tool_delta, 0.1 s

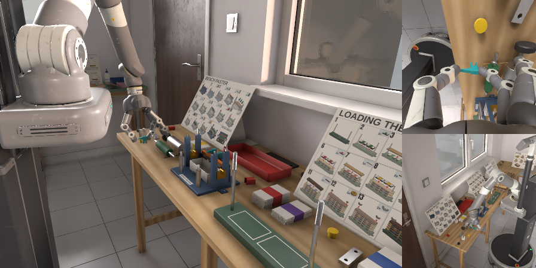R -246 402 1147, 12 98 -17, 91 -4 41, 39, tips 0 -32 176, 30 103 172, 0 30 178, -30 104 172. Base. Camera 463, 0 32 95, 100 -2 0

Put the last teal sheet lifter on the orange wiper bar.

R500501496500500500485t500502499i500504497m500496499r500505497 B500500500
